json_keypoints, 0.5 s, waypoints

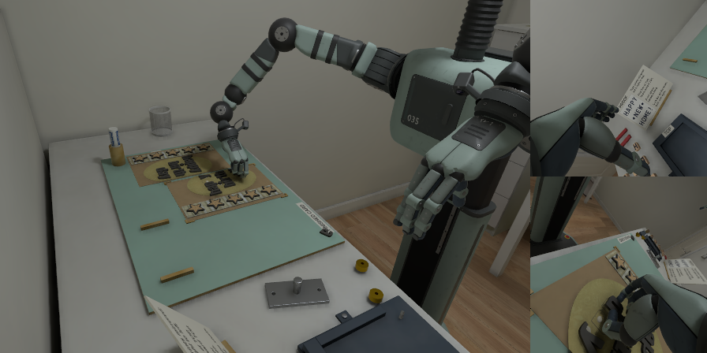R 435 -374 22, 0 0 -100, -3 100 0, 8, tips 15 24 90, 15 53 91, 5 37 53, -9 36 47. L 504 294 347, 0 0 -100, -100 0 0, 81, tips 13 10 103, 18 -89 104, 3 -89 105, -11 -90 102. Base. Camera 856 492 584, -44 -74 -50, -87 49 5
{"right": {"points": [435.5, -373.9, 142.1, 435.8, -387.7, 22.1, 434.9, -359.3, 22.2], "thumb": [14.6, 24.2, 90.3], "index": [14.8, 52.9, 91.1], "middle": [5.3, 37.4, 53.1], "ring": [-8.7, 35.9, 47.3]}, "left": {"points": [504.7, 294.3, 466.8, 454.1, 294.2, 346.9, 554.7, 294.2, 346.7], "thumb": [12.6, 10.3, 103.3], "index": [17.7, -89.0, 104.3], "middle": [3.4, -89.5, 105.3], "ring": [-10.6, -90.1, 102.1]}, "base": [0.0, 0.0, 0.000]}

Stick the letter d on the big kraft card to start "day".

{"right": {"points": [436.5, -373.6, 132.3, 436.3, -383.3, 12.3, 435.6, -363.3, 12.3], "thumb": [15.0, 29.8, 87.9], "index": [15.9, 46.9, 88.6], "middle": [5.3, 37.5, 53.1], "ring": [-8.7, 36.0, 47.3]}, "left": {"points": [504.5, 294.5, 466.9, 453.9, 294.3, 347.0, 554.5, 294.3, 346.7]}}
